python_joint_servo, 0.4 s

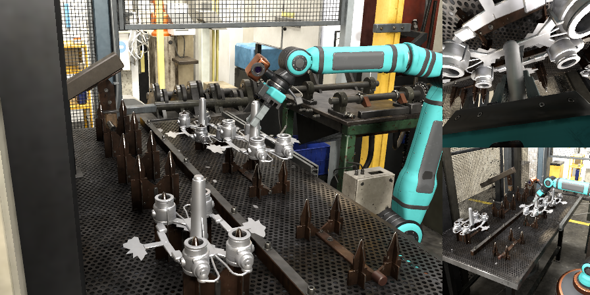R joints -35 -16 106 1 54 -2, 517 329 1085, 46 35 -82, -60 80 0, 30. Camera 33 1710 1480, 37 -87 -31, -92 -40 1
arm.servo_j([-0.619, -0.273, 1.846, 0.019, 0.951, -0.035])
arm.gripper.move(0.030)

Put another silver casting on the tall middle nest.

arm.servo_j([-0.622, -0.247, 1.795, 0.016, 0.974, -0.029])
arm.gripper.move(0.000)
